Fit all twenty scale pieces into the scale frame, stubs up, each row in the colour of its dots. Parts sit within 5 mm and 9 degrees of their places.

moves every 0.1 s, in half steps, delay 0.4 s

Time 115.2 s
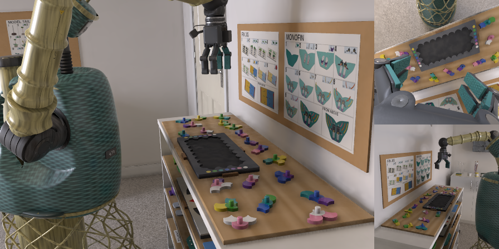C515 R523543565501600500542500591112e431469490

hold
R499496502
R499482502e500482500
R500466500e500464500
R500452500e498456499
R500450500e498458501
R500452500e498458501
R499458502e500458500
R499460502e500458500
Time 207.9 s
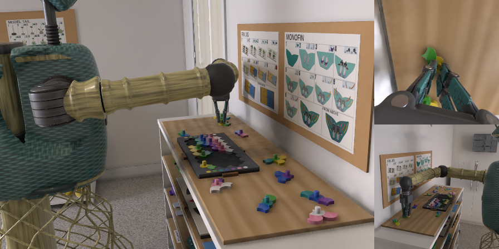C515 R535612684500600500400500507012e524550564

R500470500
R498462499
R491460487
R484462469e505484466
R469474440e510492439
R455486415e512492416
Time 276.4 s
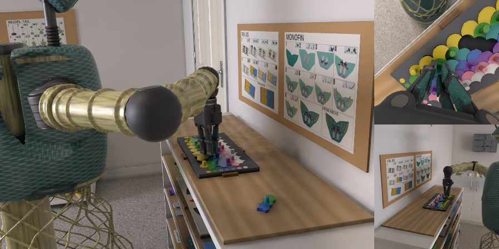C515 R514606555500600500569500572012e482547439

R500506500
R499506502
R499506502
hold
hold
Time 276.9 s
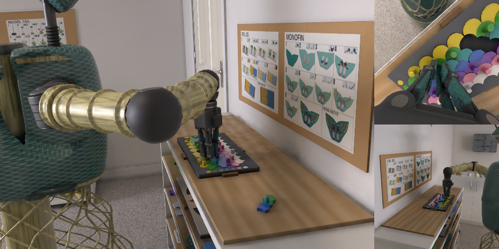C515 R514609554500600500569500572012e483548439

hold
hold
R499500502500500500510
R499500502500500500506
hold
hold
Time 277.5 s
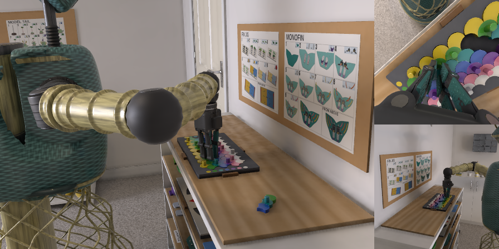C515 R514610555500600500569500573012e483548439

R500498500
R500492500
R498486499
R498476501e499498498
R501468498500500500512
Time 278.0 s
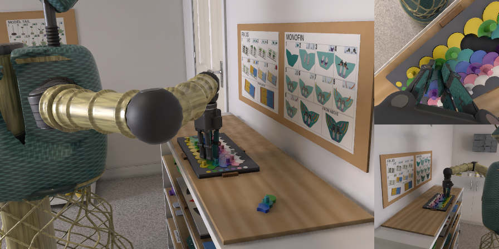C515 R514610555500600500569500573018e483548439

R508470486
R515474469
R526482436
R537488409e435512449
R541492395e429522448
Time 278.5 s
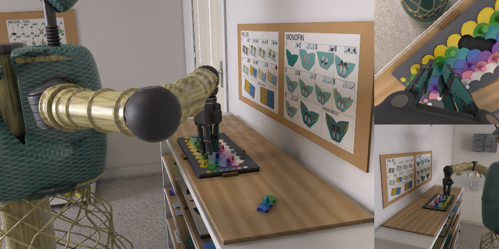C515 R514604554500600500569500573027e482547439

R541494395
R543494396
R543496396
R543498396
R543502396e454516477
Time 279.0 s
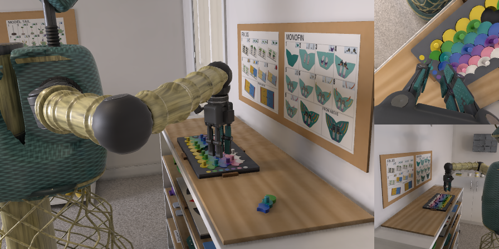C515 R521600535500600500569500573030e468548428

R543504396e460518481
R542506397
R543512396
R541522403498500499500
R529528431
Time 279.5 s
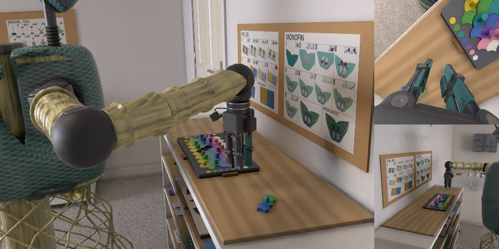C515 R534600503500600501569500573030e452552418

R516528463
R508516488
R501504498
hold
hold
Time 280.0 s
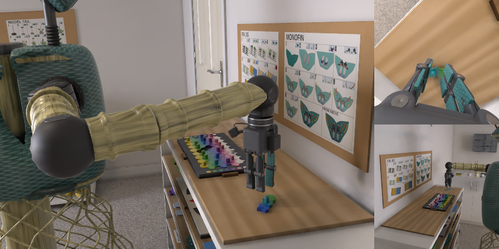C515 R544605479500600501569500573030e443554415

R499480502
R501458502
R499438502
R499428502
R499438502
